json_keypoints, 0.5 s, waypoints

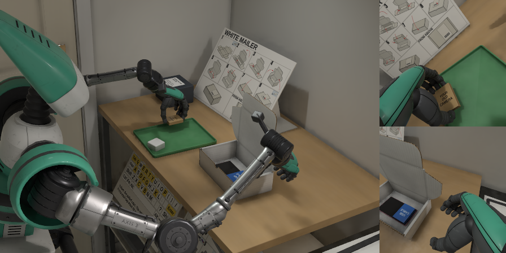R 671 -192 959, -17 48 -86, 98 18 -10, 60, tips 15 9 124, 21 85 125, 4 85 125, -13 85 122, -28 87 109. L 620 352 872, 1 0 -100, -100 -5 -1, 52, tips 15 -10 124, 21 -77 126, 4 -77 126, -12 -75 122, -27 -73 109. Base. Camera -95 -1323 1834, 37 80 -48, 91 -41 2
{"right": {"points": [691.9, -250.0, 1062.4, 631.8, -199.5, 963.1, 710.6, -185.2, 955.3], "thumb": [15.1, 9.3, 124.4], "index": [21.0, 84.9, 125.4], "middle": [3.6, 84.7, 124.8], "ring": [-12.5, 85.3, 121.7], "little": [-27.7, 87.1, 109.3]}, "left": {"points": [619.0, 351.9, 991.8, 584.4, 350.3, 871.4, 656.3, 354.2, 872.2], "thumb": [15.2, -10.0, 124.1], "index": [21.4, -77.1, 125.5], "middle": [3.8, -76.9, 125.7], "ring": [-12.4, -74.7, 122.1], "little": [-27.2, -72.7, 109.3]}, "base": [0.0, 0.0, 0.000]}

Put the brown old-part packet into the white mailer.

{"right": {"points": [691.9, -249.8, 1062.6, 631.7, -199.3, 963.4, 710.7, -185.0, 955.5], "thumb": [15.1, 9.2, 124.3], "index": [20.9, 85.0, 125.3], "middle": [3.7, 84.9, 124.8], "ring": [-12.5, 84.9, 121.7], "little": [-27.6, 87.1, 109.3]}, "left": {"points": [631.2, 299.3, 1038.7, 604.0, 298.0, 918.4, 660.9, 301.1, 919.0], "thumb": [15.0, -18.3, 124.2], "index": [21.2, -73.1, 125.1], "middle": [3.7, -74.3, 125.2], "ring": [-12.9, -72.7, 121.8], "little": [-27.2, -72.9, 109.4]}, "base": [0.2, -0.1, 0.000]}
